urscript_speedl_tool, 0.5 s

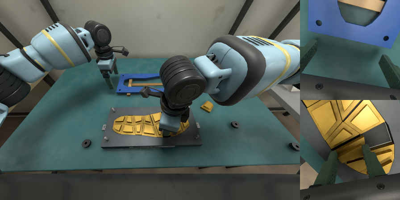R 62 336 149, 2 100 0, 28 0 96, 42. L -190 343 414, 0 100 -1, 2 -1 -100, 110. Base. Head 0 52. Camera 391, 0 78 62, 100 0 0

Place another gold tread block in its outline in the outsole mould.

speedl(in_tool([-0.002, -0.007, 0.019, 0.00, 0.00, 0.00]), a=5) # right
rq_move(184) # right
speedl(in_tool([0.000, 0.000, 0.000, 0.00, 0.00, 0.00]), a=5) # left
rq_move(1) # left
set_base([0.000, 0.000, 0.000])
set_head([0.00, 0.00])
